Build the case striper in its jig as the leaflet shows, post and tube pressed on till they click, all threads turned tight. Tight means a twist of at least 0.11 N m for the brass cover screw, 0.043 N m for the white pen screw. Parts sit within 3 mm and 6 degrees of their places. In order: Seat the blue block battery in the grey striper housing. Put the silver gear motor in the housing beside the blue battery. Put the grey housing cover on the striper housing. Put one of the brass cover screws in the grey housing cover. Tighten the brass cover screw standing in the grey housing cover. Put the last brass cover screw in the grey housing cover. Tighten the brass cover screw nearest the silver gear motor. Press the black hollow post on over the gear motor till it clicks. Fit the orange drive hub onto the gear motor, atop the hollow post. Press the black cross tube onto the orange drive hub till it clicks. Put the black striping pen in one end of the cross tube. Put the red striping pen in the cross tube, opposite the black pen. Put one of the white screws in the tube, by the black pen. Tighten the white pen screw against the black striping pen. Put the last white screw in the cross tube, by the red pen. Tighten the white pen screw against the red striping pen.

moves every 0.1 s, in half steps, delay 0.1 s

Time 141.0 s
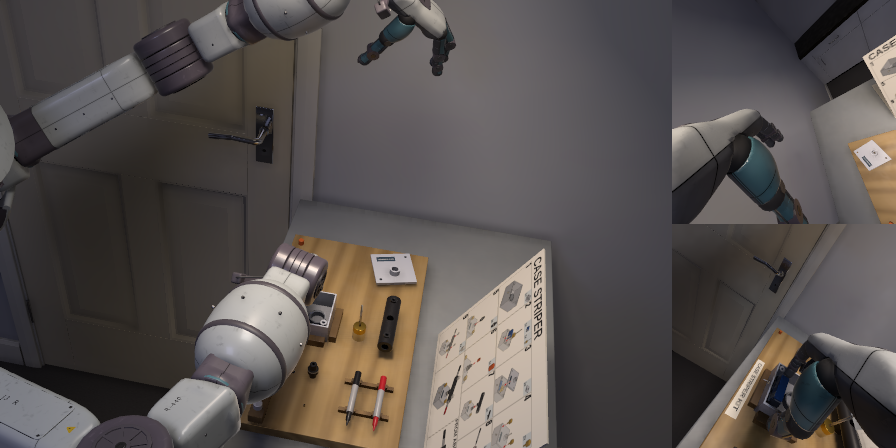C538 R504768525502600509520490598044t522514653i521602654m509555593e457708390 L545668590479593530403485479119t521514652i530370654m506370654e440675590

R499494494i500494500
hold
R499496496
Ri501494501
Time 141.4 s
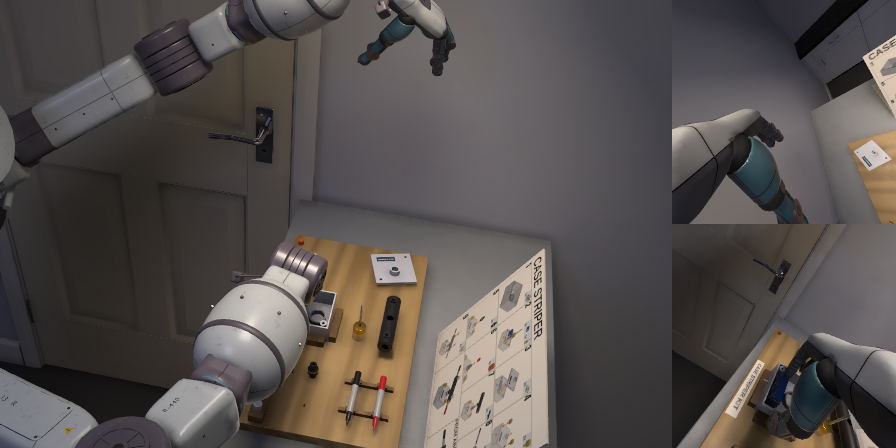C538 R504767524502600509520490598044t522514653i521602654m509555593e457708390 L545668590479593530403485479119t521514652i530370654m506370654e440675590

hold
hold
Ri501494500
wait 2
R500502498i501494499
R500502500
hold
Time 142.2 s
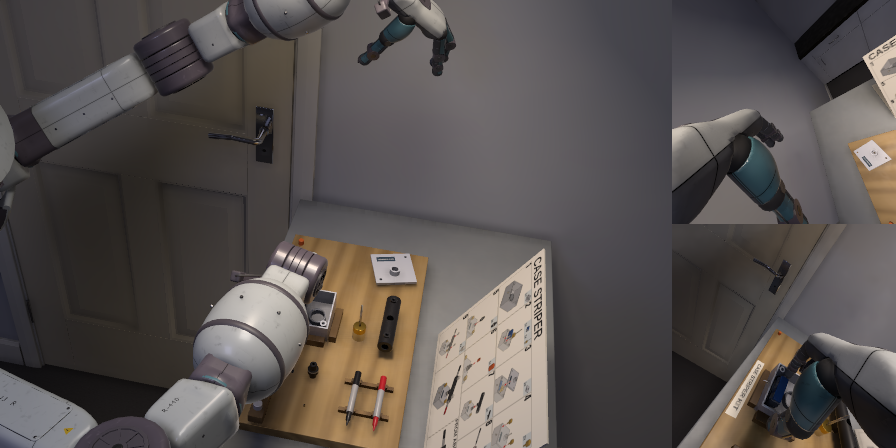C538 R504766524502600510520490598044t522514653i521602655m509555593e457708389 L545668590479593530403485479119t521514652i530370654m506370654e440675590

R500500500
R500500500
hold
R500500500
R502502502i501496500
Ri500497500
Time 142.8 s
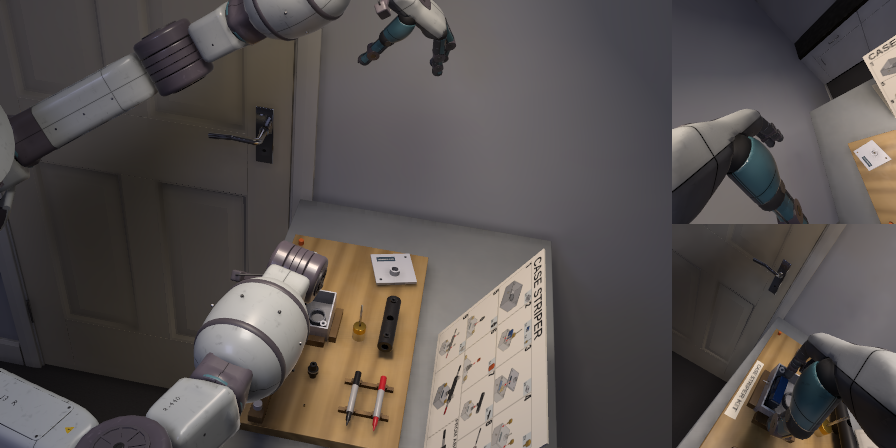C538 R504767525501600509520490598043t522514653i522600654m509555593e457708390 L545668590479593530403485479119t521514652i530370654m506370654e440675590

hold
Ri500499500
hold
Ri500500501
hold
Ri500501500
R500502500502500500500
R498504498509500497500i499501499
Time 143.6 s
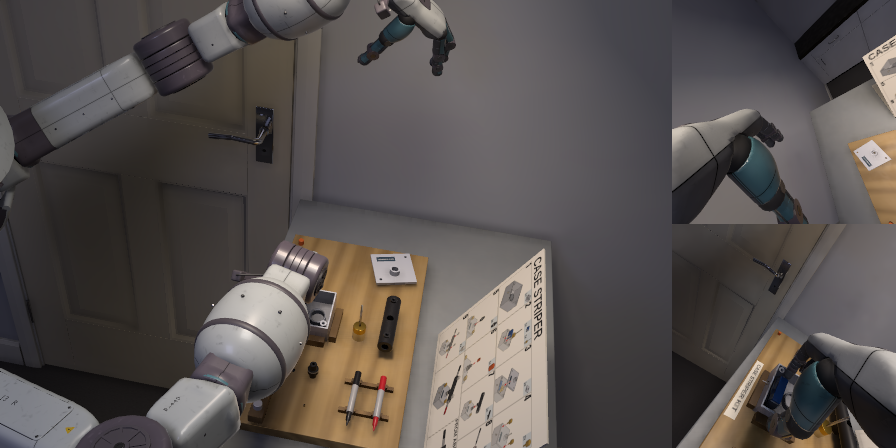C538 R504767525501600510520490598043t522514653i522600655m509555593e457708390 L545668590479593530403485479119t521514652i530370654m506370654e440675590

R497506493517500497500i499502500
R497508491521500496500
R499510492521500498500
R499506496513500498500
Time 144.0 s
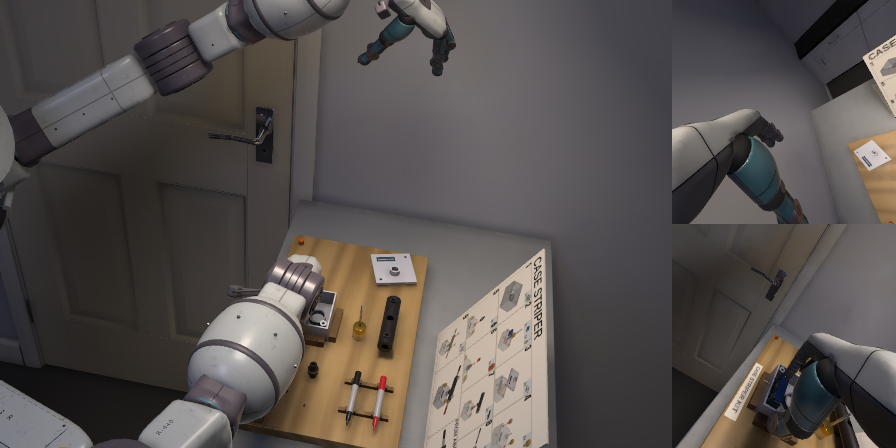C538 R504768524504598521519479596044t522514653i521602655m509555593e455713385 L545668590479593530403485479119t521514652i530370654m506370654e440675590

hold
Ri501499500
hold
Rt500502500i501500500
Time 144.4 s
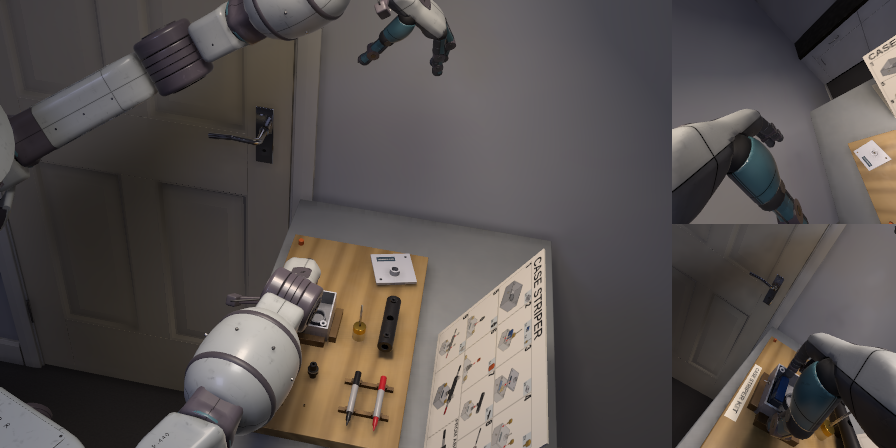C538 R504768524504597525519475595044t522514653i521602655m509555593e453716383 L545668590479593530403485479119t521514652i530370654m506370654e440675590

R500502500500500500500t500505500
R500500502
R501500504t499504500
R501500504500500500500t499504500e502494502
Rt500504500i500501500e501490504
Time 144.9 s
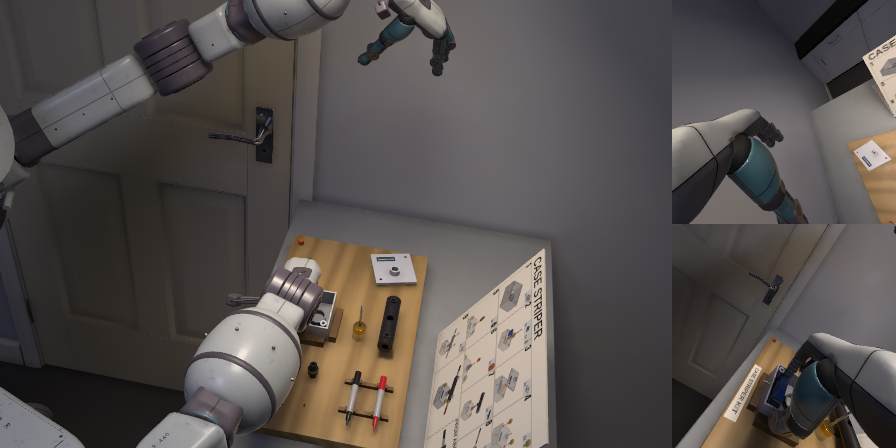C538 R504768524504597525519475595039t521519653i521602655m509555593e453716383 L545668590479593530403485479119t521514652i530370654m506370654e440675590

Rt500502500i500496500
Rt501510499i501486499m500500497
Rt501518497i502479498m500499496
Rt502520497i503478498m500500496
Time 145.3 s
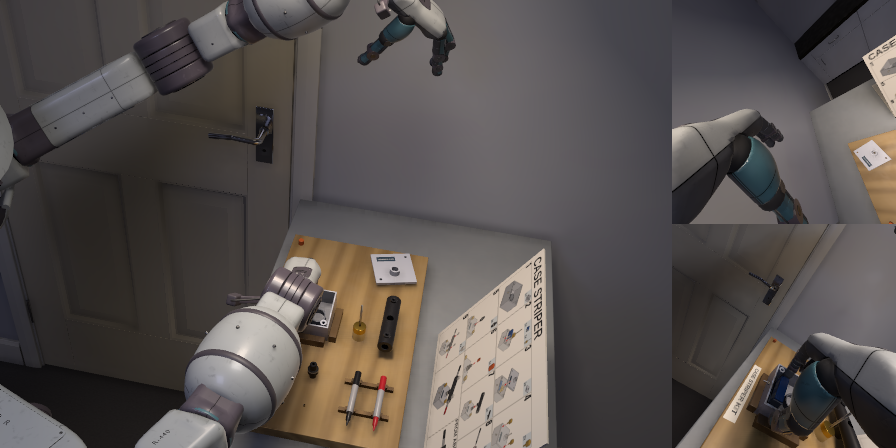C538 R504768525504597525519475595037t521520653i521600655m509555591e453715383 L545668590479593530403485479119t521514652i530370654m506370654e440675591

Rt502522496i503477497m500500496
Rm500500496
Rm500500496
Rt500521496m500500496
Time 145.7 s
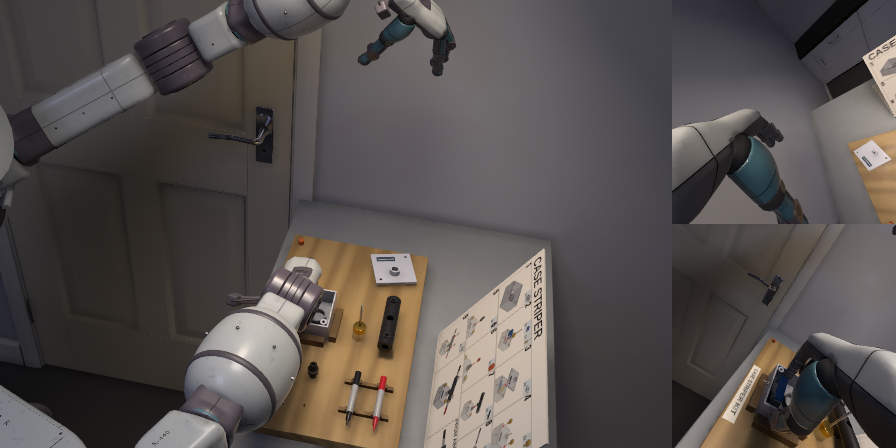C538 R504768524505597525520474595034t522522653i521599654m509554586e453715383 L545668590479593530403485479119t521514652i530370654m506370654e440675591

R498504502m500500496
Rm500500496
R500500500500500500500m500501497
Rm500501498
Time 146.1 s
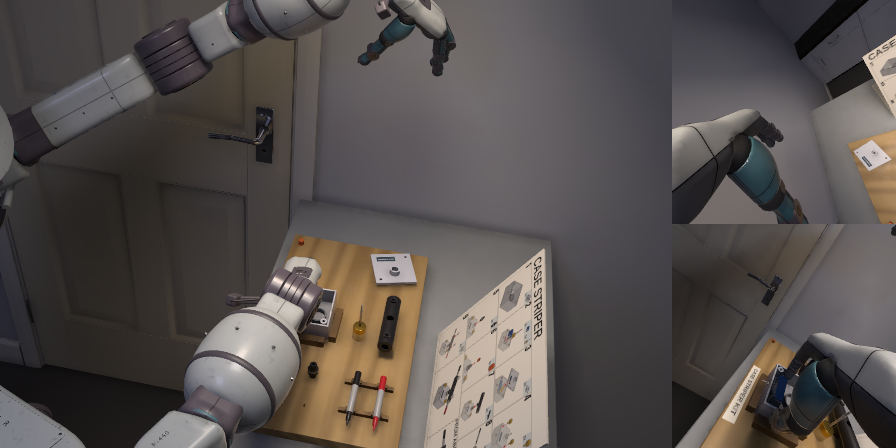C538 R504768524505597526520474594034t522522653i521599654m509554580e453715383 L545668590479593530403485479119t521514652i530370654m506370654e440675591

hold
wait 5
R498502502496498501500
R497504504492496501500
R497504504492498501500
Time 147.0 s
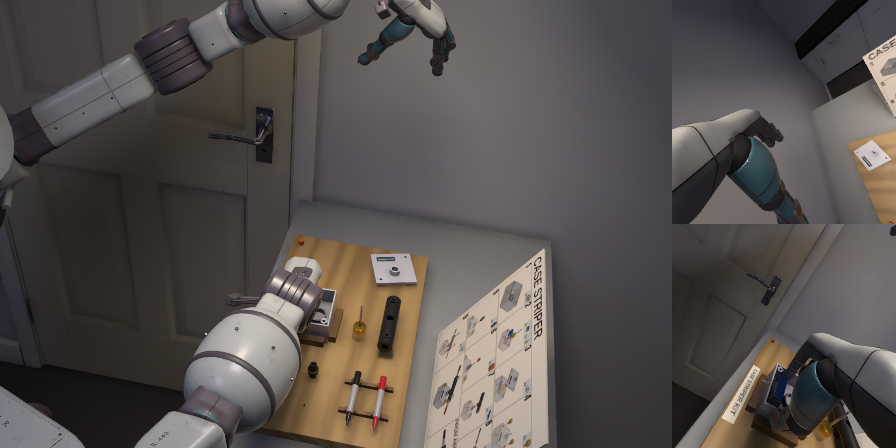C538 R504768524505597525520474594034t522522653i521599654m509555579e453715383 L545668590479593530403485479119t521514652i530370654m506370654e440675591

R498504502492498501500
R498504502
R498504502493498503500
R498506502493498503500
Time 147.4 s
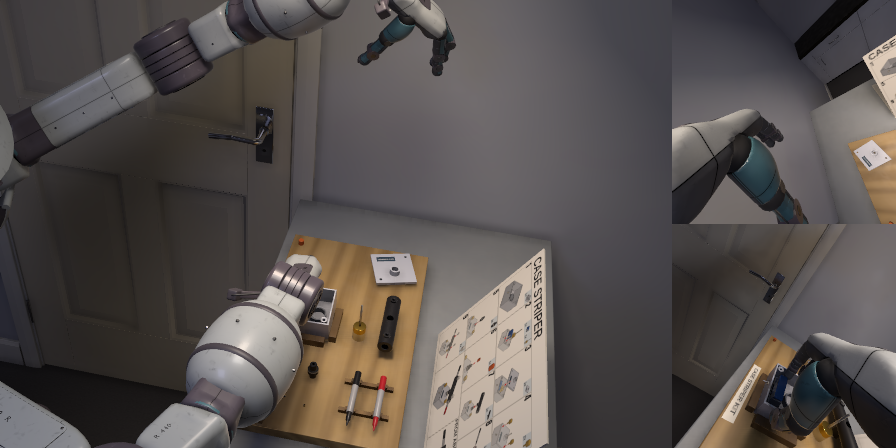C538 R504767525505597522519477595035t522522653i521599654m509555579e454714384 L545668590479593530403485479119t521514652i530370654m506370654e440675591

R498506502494498501500
R498506502494498501500
hold
Rt500520496
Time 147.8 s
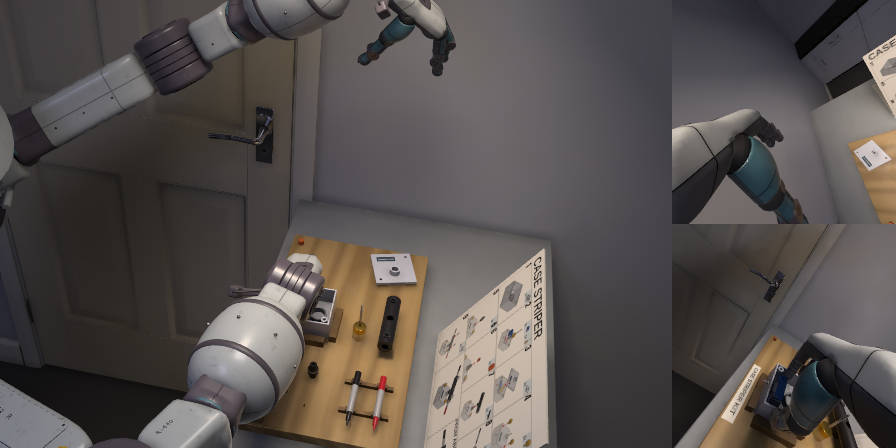C538 R504767525504598520520479596035t522522653i521599654m509555579e455713385 L545668590479593530403485479119t521514652i530370654m506370654e440675591

hold
hold
hold
hold
hold
hold
Rt499520496
hold
hold
hold
hold
hold
hold
Ri504478497
hold
hold
hold
hold
hold
hold
hold
hold
hold
hold
hold
hold
hold
hold
hold
hold
Rt499520496
hold
Rt498520496
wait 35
R496506497
hold
R497506495498498502500
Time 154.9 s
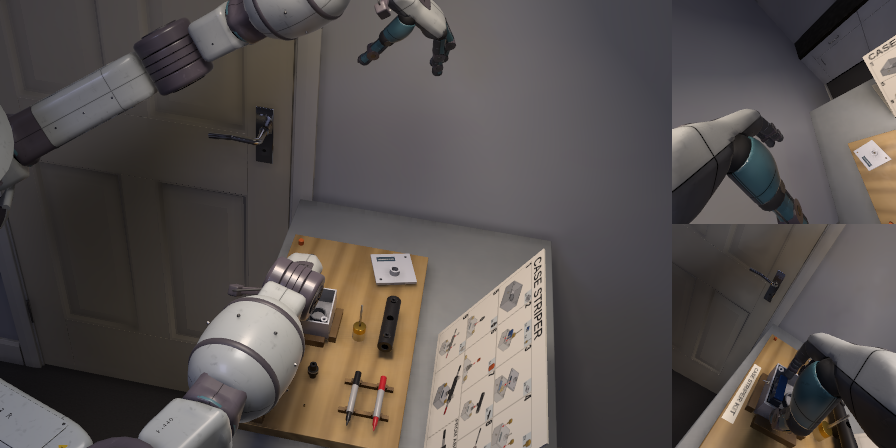C538 R504767525504598520520480596034t521522653i521599654m509555579e455713385 L545668590479593530403485479119t521514652i530370654m506370654e440675591

R497506495
R497506495
R497504495
R499504496496498499500t498518497
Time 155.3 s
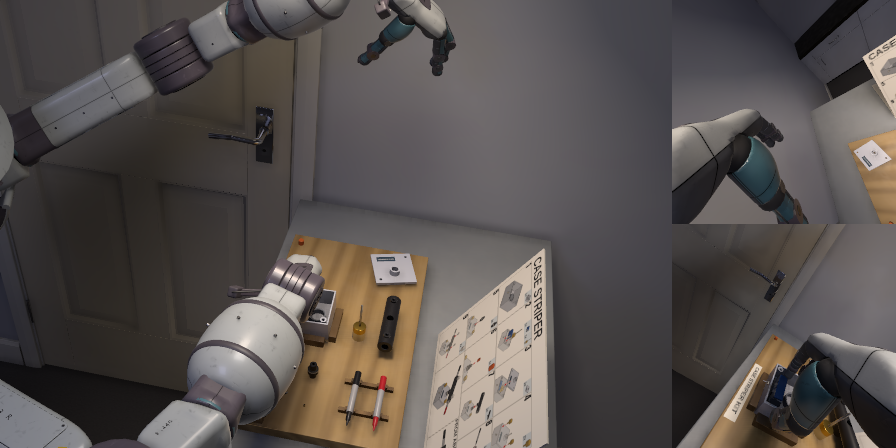C538 R504767524503598520520480596034t521523653i521600654m509555579e454713385 L545668590479593530403485479119t521514652i530370654m506370654e440675591

R499504496494498501500
R498504498492498501500
R500504498491498503500
R500504500491498503500
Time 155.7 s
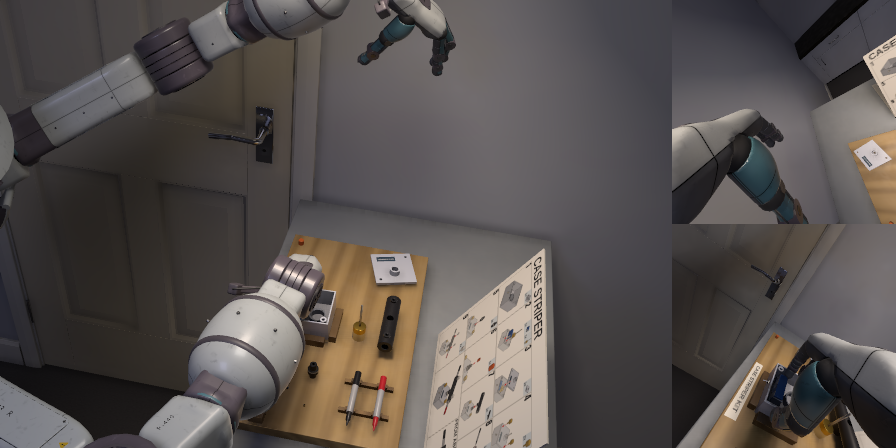C538 R504768524503599517520483596033t521524653i521601654m509555579e455712386 L545668590479593530403485479119t521514652i530370654m506370654e440675591

R498504500492498501500t497517497
R498504498494498501500
hold
hold
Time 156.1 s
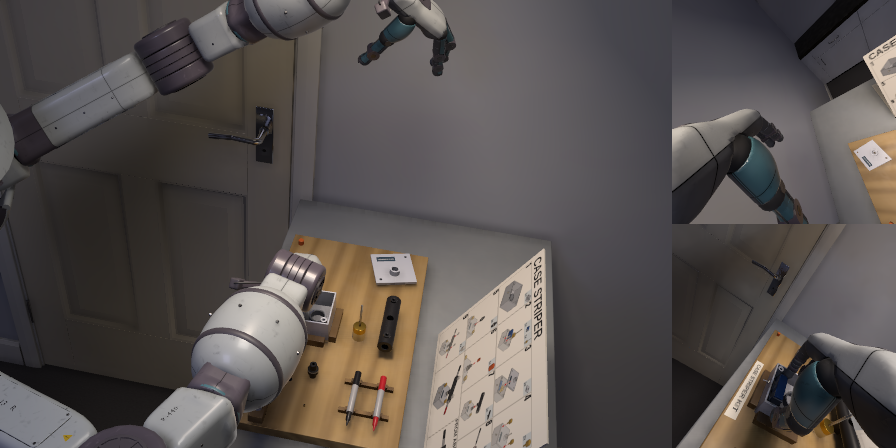C538 R504768525502599513520486597033t521524653i521601654m509555579e456710388 L545668590479593530403485479119t521514652i530370654m506370654e440675591

Rt498516497
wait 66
R498502498500498500500
R498502500
R500502502502498500500
R500502502502498498500
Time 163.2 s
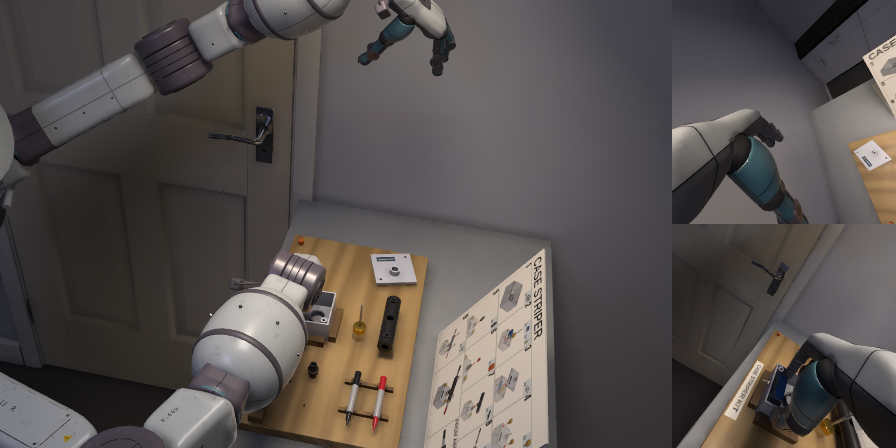C538 R504768525502599514520486597033t521524653i521601654m509555579e456711388 L545668590479593530403485479119t521514652i530370654m506370654e440675591

R500502502502498498500t498517496
R499502504502498498500t498518496
R501502506i504477497e502498502
R501502506502498500500e502500502
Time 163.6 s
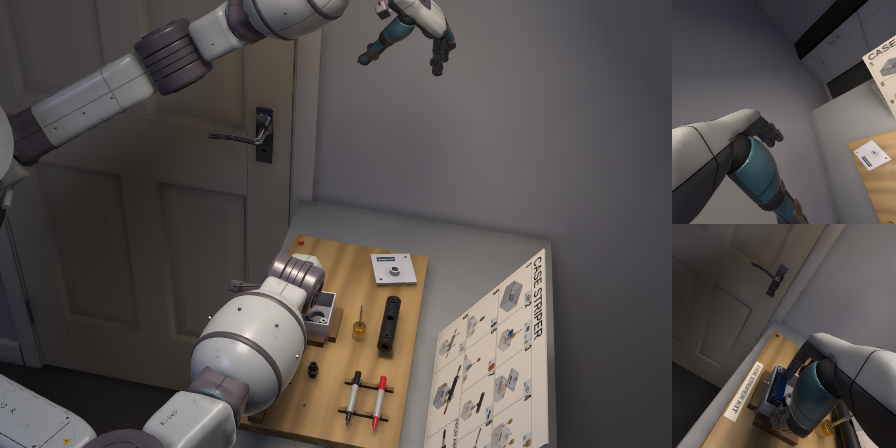C538 R504769525503599516520484597034t521522653i521599654m509555579e456712388 L545668590479593530403485479119t521514652i530370654m506370654e440675591

Rt498520496e503504505
Rt500522496i503479497
R500506502t500521496i502483497
R502508502500498500500t503520497i501485497
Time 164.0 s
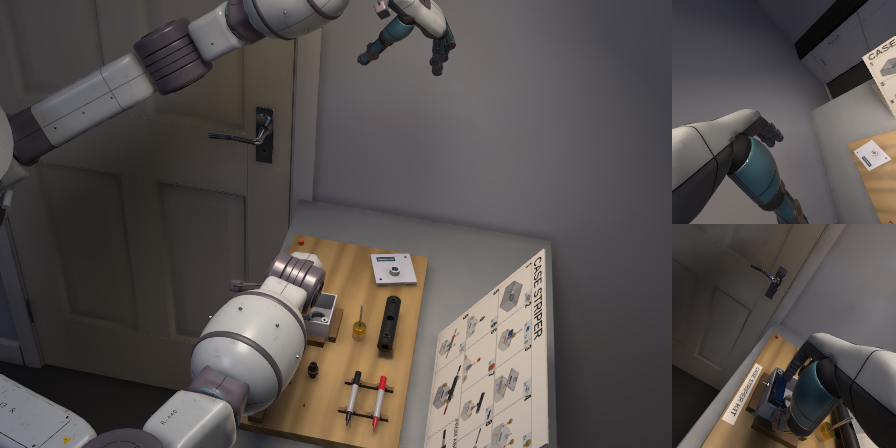C538 R504768526503599517520483596030t520523653i523592654m509555579e456711388 L545668590479593530403485479119t521514652i530370654m506370654e440675591

Ri501484497
hold
Rt502521496
Rt501521496
